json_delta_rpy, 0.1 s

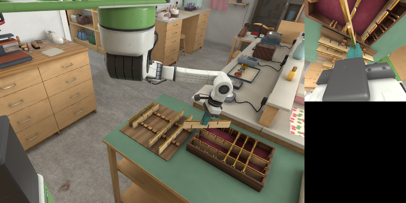R 749 39 963, -16 8 -98, -39 -92 -1, 4. Base. Camera 151 -481 1616, 39 71 -59, 89 -45 4

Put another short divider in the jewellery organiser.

{"arm": {"position": {"x": 5.2, "y": -8.6, "z": 0.8}, "rotation": {"roll": -0.3, "pitch": -0.1, "yaw": 4.2}, "grip": 0.00}}
